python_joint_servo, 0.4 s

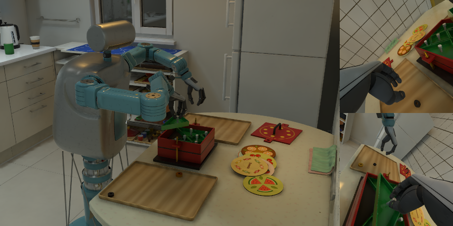R joints 98 23 -85 126 57 -75 63, 405 31 963, 2 1 -100, 72 69 2, 4, tips 15 37 124, 24 55 125, 6 57 125. L joints 133 84 -128 127 68 -51 35, 461 329 932, 1 0 -100, -96 28 -1, 21, tips 15 -29 124, 24 -65 126, 6 -65 125. Torso joints 247. Base. Camera 661 -1654 1614, -16 92 -35, 99 17 -1
right.servo_j([1.711, 0.401, -1.492, 2.205, 0.994, -1.314, 1.094])
right.gripper.move(0.004)
right.move_thumb(0.015, 0.037, 0.124)
right.move_index(0.024, 0.055, 0.125)
right.move_middle(0.006, 0.057, 0.125)
left.servo_j([2.314, 1.462, -2.235, 2.222, 1.195, -0.885, 0.610])
left.gripper.move(0.021)
left.move_thumb(0.015, -0.029, 0.124)
left.move_index(0.024, -0.065, 0.126)
left.move_middle(0.006, -0.065, 0.125)
torso.move(0.247)
base.move(0.000, 0.000, 0.000)

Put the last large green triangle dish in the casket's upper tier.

right.servo_j([1.643, 0.250, -1.557, 2.146, 0.862, -1.340, 1.186])
right.gripper.move(0.000)
right.move_thumb(0.016, 0.046, 0.121)
right.move_index(0.023, 0.050, 0.124)
right.move_middle(0.006, 0.053, 0.123)
left.servo_j([2.325, 1.580, -2.209, 2.146, 1.432, -0.875, 0.169])
left.move_middle(0.006, -0.064, 0.125)
